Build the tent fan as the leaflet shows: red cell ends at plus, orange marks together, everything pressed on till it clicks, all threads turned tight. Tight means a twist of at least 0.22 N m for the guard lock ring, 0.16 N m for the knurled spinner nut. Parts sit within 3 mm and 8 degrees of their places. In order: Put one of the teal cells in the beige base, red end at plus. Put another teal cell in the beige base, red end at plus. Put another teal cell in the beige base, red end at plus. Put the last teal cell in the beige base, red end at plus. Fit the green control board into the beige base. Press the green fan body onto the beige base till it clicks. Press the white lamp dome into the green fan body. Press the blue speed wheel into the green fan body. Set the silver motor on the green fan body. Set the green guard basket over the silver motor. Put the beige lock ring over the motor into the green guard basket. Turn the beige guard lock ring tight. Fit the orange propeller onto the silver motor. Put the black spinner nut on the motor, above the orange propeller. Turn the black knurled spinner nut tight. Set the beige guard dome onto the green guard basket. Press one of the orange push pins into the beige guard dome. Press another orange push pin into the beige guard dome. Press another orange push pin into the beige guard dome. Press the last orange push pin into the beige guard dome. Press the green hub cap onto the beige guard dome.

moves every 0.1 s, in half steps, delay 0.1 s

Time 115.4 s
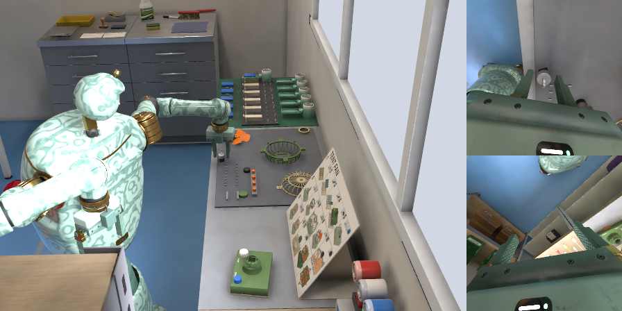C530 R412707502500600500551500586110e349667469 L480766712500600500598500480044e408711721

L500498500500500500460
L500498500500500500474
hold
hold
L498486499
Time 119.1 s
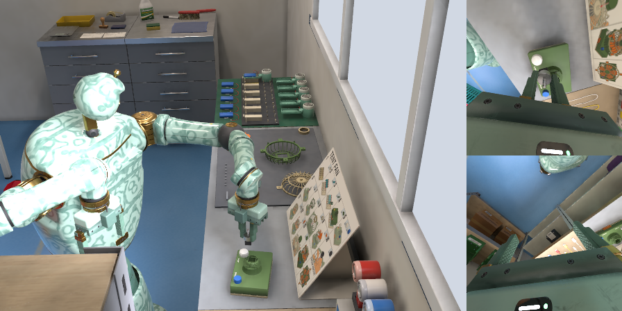C530 R412707502500600500551500586110e349667469 L503743550499600500581501442025e492695621

L508518473
L506510492
L504504500
L502500501
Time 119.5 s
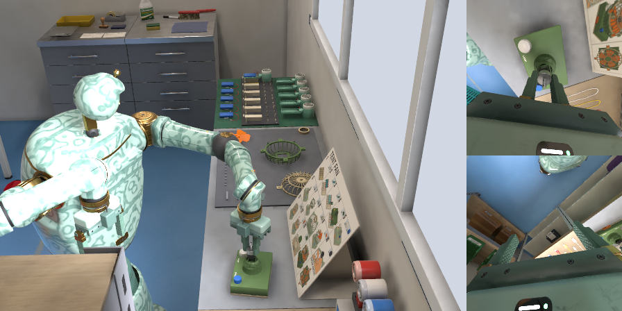C530 R412707502500600500551500586110e349667469 L505747541500600500580500440025e488697611

hold
hold
hold
L500504500501502498500
L500510500
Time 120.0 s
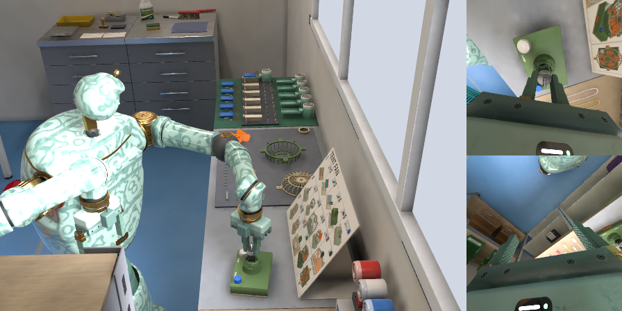C530 R412707502500600500551500586110e349667469 L505747541500600500580500440025e488698611

L498514499501500498500
L500514500
L499508502
hold
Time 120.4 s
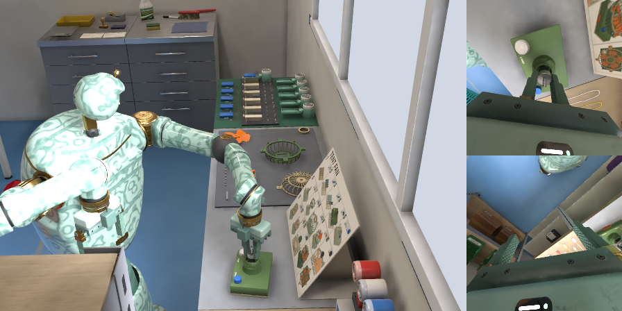C530 R412707502500600500551500586110e349667469 L505751541501600501580500440025e487699611

hold
hold
L498504499
L498510499
L499514502
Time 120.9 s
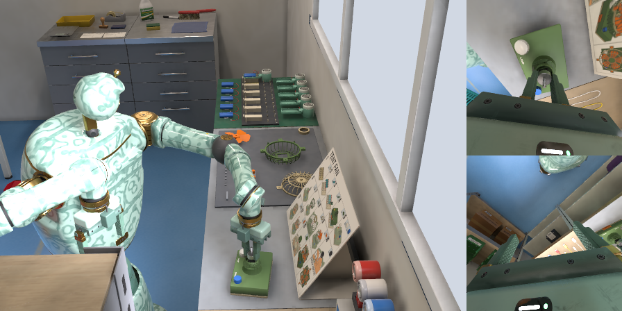C530 R412707502500600500551500586110e349667469 L505752541501600501580500440025e487700611

L499512502
L500506500
L500502500
hold
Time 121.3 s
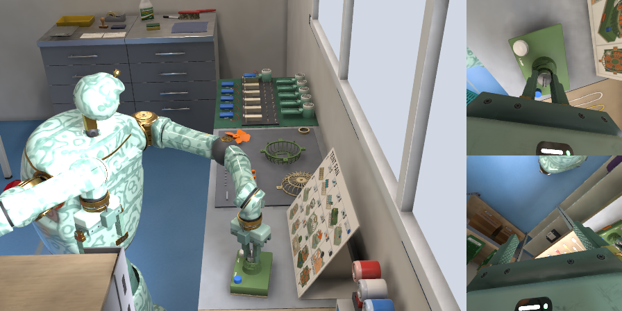C530 R412707502500600500551500586110e349667469 L505753541501600501580500440025e487701611

hold
L500502500500500500515
hold
hold
hold
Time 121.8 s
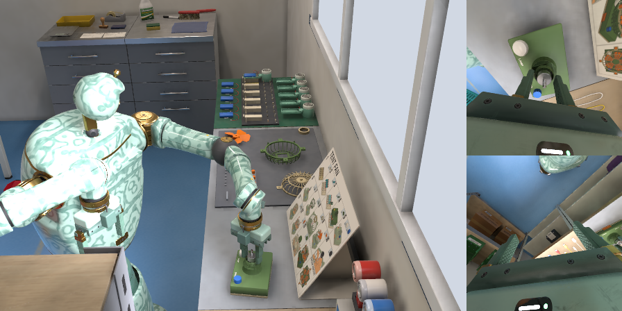C530 R412707502500600500551500586110e349667469 L505754541501600501580500439040e487701611

L497490501
L499476502
L501458512
L503440530500498500500
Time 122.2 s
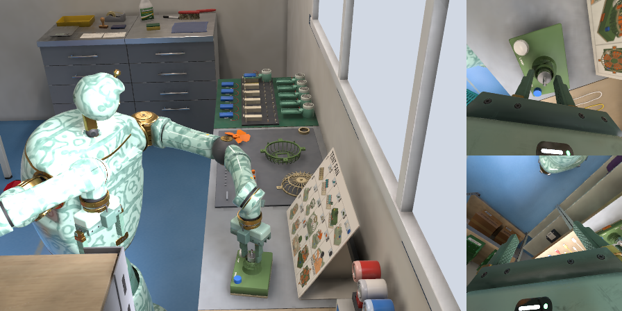C530 R412707502500600500551500586110e349667469 L505752541501600501580500440040e487700611

L508444559500494500500
L511464589500490500500
L514484608502486501500
L513494614501486503500
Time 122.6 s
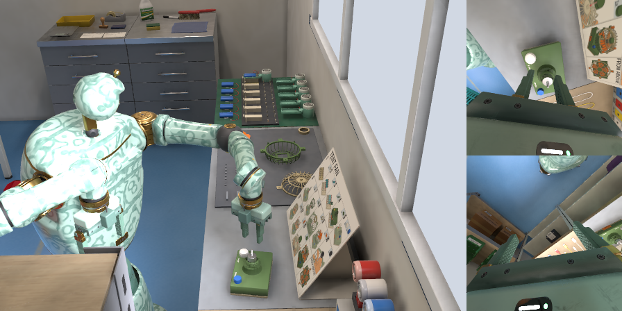C530 R412707502500600500551500586110e349667469 L507741553502600500582499443040e492694623

L513500614501488503500
L513502614501488503500
L513504614502486501500
L513504614502486501500
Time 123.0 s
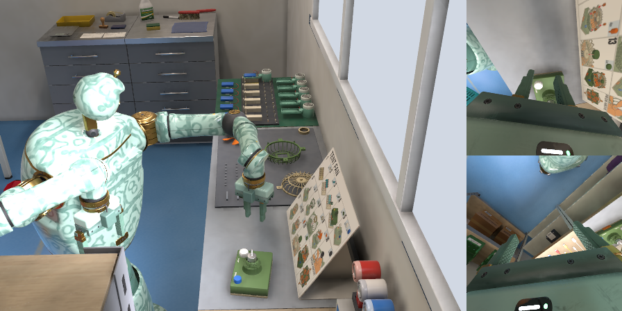C530 R412707502500600500551500586110e349667469 L510741577501600500587499451040e495693647

L513504614502486501500
L512504616499488502500
L514506617499488502500
L515506615502486501500
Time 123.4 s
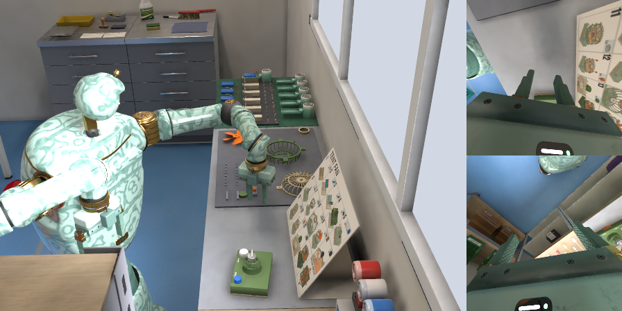C530 R412707502500600500551500586110e349667469 L512742601501600500592499460040e491694670

L513506614502486501500
L511506613502488501500
L511506613502488501500
L511506613502486501500
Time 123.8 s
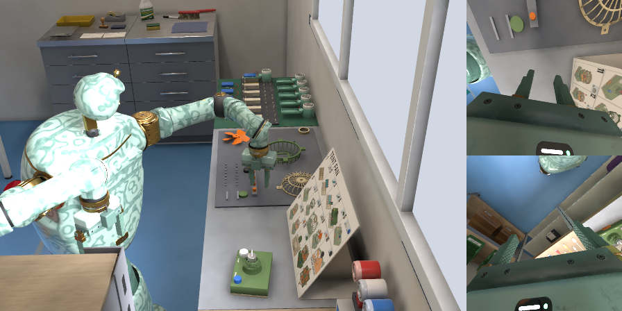C530 R412707502500600500551500586110e349667469 L515743626500600500595500469040e482695690

L509508612500486500500
L510508611500488500500
L512508612502488501500
L511508613502486501500
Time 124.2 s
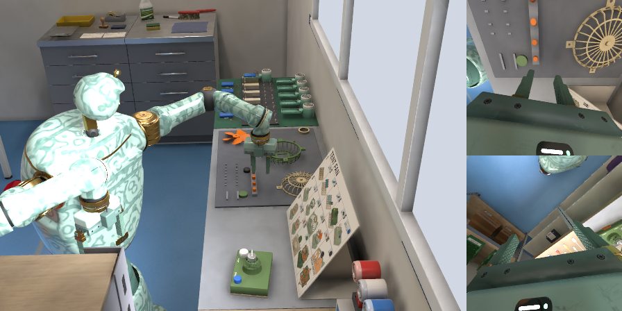C530 R412707502500600500551500586110e349667469 L518745650500600500598500478040e469696704

L509508612500486500500
L509510612500488500500
L510510611500488500500e460504528
L510510611503488499500
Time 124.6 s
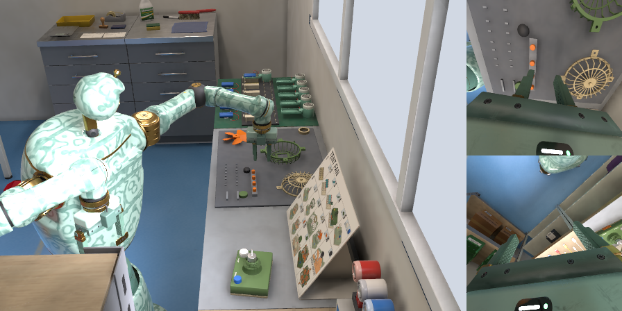C530 R412707502500600500551500586110e349667469 L520747674500600499599500488040e458695712

L510510611503486499500
L507512612502486501500
L507518607500488500500
L508524601500488500500
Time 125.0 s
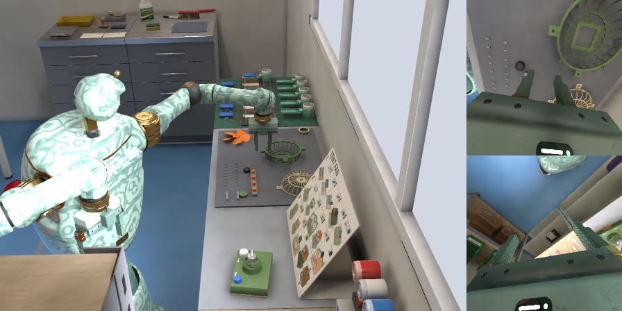C530 R412707502500600500551500586110e349667469 L522750699500600500600500498040e452695715

L506526576501490498500
L503526541
L502518514
L501510503
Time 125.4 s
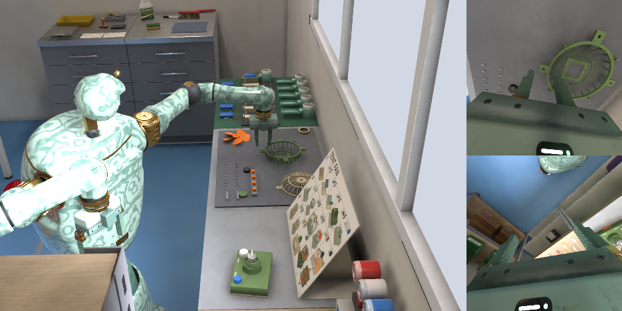C530 R412707502500600500551500586110e349667469 L523755715500600499600500505040e451695716

L500504500
hold
hold
hold
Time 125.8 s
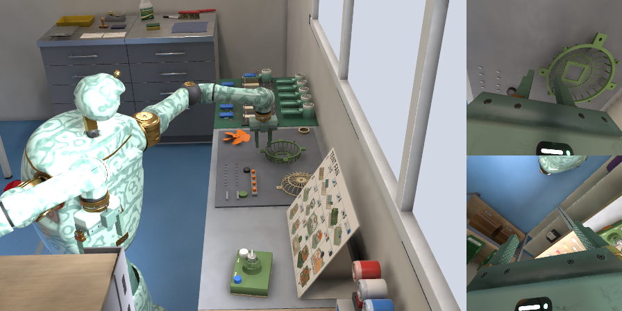C530 R412707502500600500551500586110e349667469 L523757715500600500600500505040e451695716

hold
hold
hold
L501500498
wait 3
L497510501
